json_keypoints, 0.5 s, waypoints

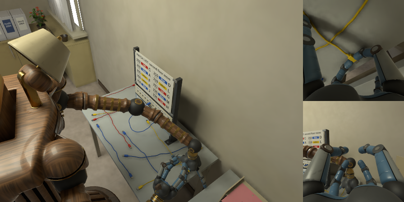R 563 -293 1139, 82 40 42, 58 -51 -64, 50, tips 0 -35 178, 35 0 179, 0 35 179, -35 0 179. L 737 -182 779, 0 1 -100, 96 27 0, 9, tips 0 14 162, 143 0 160, -1 -15 162, -139 0 163. Base. Camera 181 -753 2049, 33 68 -65, 91 -42 2
{"right": {"points": [465.0, -340.6, 1088.6, 542.7, -275.4, 1161.6, 583.1, -310.8, 1116.7], "thumb": [0.0, -34.9, 178.4], "index": [35.0, -0.1, 178.8], "middle": [0.2, 34.7, 179.0], "ring": [-34.8, -0.1, 178.6]}, "left": {"points": [736.7, -182.6, 899.3, 750.9, -178.0, 779.3, 722.8, -185.9, 779.3], "thumb": [0.0, 13.8, 161.8], "index": [143.2, -0.1, 160.0], "middle": [-0.7, -15.0, 161.8], "ring": [-138.7, 0.2, 163.2]}, "base": [0.0, 0.0, 0.000]}

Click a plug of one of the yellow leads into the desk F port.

{"right": {"points": [465.1, -340.7, 1088.5, 542.7, -275.5, 1161.5, 583.2, -311.0, 1116.7], "thumb": [0.0, -34.5, 178.4], "index": [34.2, -0.1, 178.8], "middle": [0.3, 34.3, 178.9], "ring": [-34.4, -0.1, 178.6]}, "left": {"points": [735.2, -182.4, 908.4, 745.1, -179.4, 788.4, 725.9, -184.9, 788.4], "thumb": [0.0, 5.5, 156.1], "index": [133.7, 0.0, 167.2], "middle": [-0.3, -0.8, 152.1], "ring": [-125.3, 0.2, 172.3]}, "base": [0.0, 0.1, 0.000]}
